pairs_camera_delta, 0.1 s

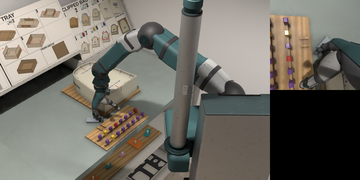R -117 108 1730, 59 62 52, -81 49 33, 85, tips 15 -2 125, 21 96 126, 5 99 125. Base. Camera 1979, 1 -80 -60

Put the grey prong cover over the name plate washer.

position x=-9 y=-1 z=+8 rotation rx=-0.5 ry=-3.7 rz=-3.4 grip=-1 thumb thumb_x=+0 thumb_y=+0 thumb_z=-1 index index_x=+0 index_y=+0 index_z=+0 middle middle_x=-1 middle_y=+0 middle_z=+0 | base forward=+0 left=+0 turn_left=+0.0
